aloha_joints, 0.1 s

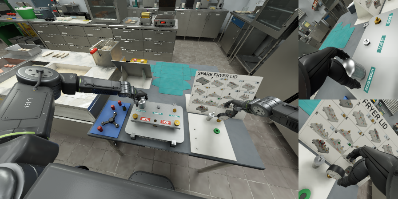R joints 87 72 -108 94 65 -36 37, 553 -402 931, 0 0 -100, 100 1 0, 61, tips 12 3 104, 20 76 105, 5 76 105, -8 33 56, -18 33 50. L joints 92 44 -121 100 57 -29 45, 551 142 902, 0 0 -100, -84 55 0, 73, tips 13 3 104, 20 -82 106, 5 -83 105, -8 -34 55, -18 -33 50. Torso joints 768. Base. Camera 131 13 1435, 64 12 -76, 18 -98 0
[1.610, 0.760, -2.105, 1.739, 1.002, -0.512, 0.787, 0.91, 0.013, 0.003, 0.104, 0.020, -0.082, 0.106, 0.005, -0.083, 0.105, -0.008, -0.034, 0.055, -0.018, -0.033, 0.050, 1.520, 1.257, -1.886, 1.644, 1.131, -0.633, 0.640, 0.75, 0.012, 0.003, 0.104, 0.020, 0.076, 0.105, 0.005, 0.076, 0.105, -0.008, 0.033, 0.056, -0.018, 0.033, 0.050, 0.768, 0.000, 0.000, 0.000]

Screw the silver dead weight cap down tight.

[1.630, 0.753, -2.136, 1.717, 1.081, -0.465, 0.688, 0.64, 0.013, -0.009, 0.104, 0.020, -0.072, 0.106, 0.005, -0.071, 0.105, -0.008, -0.034, 0.055, -0.018, -0.033, 0.050, 1.520, 1.257, -1.886, 1.643, 1.131, -0.633, 0.640, 0.75, 0.012, 0.002, 0.104, 0.020, 0.076, 0.105, 0.005, 0.076, 0.105, -0.008, 0.033, 0.056, -0.018, 0.033, 0.050, 0.768, 0.000, 0.000, 0.000]
